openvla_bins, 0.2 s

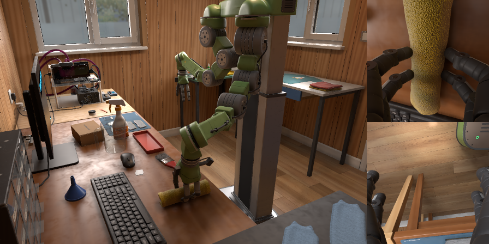R -3 -173 1816, 2 93 35, 30 33 -89, 126, tips 18 -74 147, 18 74 147, -18 74 147, -18 -74 147. L 5 245 945, -10 80 59, 39 58 -71, 41, tips 18 29 146, 18 -28 146, -18 -28 146, -18 28 146. Base. Camera 597, -2 -93 -35

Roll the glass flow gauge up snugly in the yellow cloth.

128 128 128 128 128 128 255 128 128 128 128 128 128 128 128 128 128 128 128 128 128 128 128 128 128 94 128 128 128 128 127 129 128 127 128 128 128 128 128 128 128
